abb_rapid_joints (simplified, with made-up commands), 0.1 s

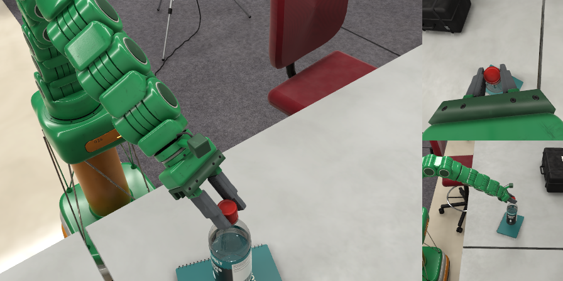R joints 0 8 2 24 35 7 130, 814 51 1089, 66 23 -71, 33 -94 0, 34. Camera 1156 -167 1645, -62 36 -69, 56 83 -7
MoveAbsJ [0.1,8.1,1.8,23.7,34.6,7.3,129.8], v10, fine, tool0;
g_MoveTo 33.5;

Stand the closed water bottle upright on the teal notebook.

MoveAbsJ [-0.1,8.1,1.9,23.8,34.7,7.2,129.7], v20, fine, tool0;
g_MoveTo 0.0;
